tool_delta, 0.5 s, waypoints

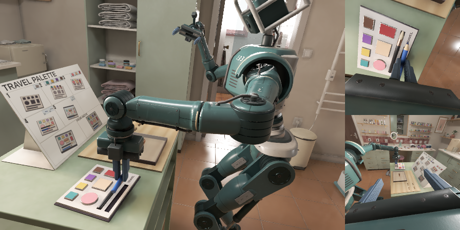R 66 47 1199, -36 24 -90, -91 -29 29, 110. L -110 394 515, 1 100 1, 99 -1 -17, 11. Base. Camera 460, 3 37 93, 100 -8 0

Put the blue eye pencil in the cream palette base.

L476499529500499511497
